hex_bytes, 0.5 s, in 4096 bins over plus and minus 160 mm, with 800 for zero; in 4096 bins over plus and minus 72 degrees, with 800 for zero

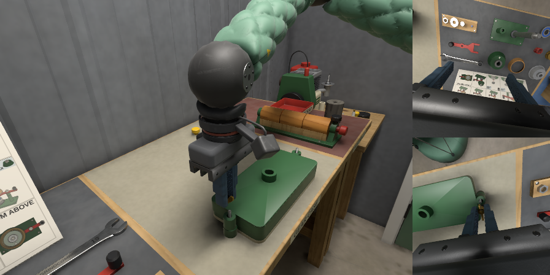R 16 277 321, 1 100 0, -66 0 -75, 14. L -270 91 143, 0 100 0, -71 0 -70, 110. Camera 366, -3 45 89, 100 7 0

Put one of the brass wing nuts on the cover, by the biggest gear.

84C8028A77FC7F77FFFFF800800800800800800000
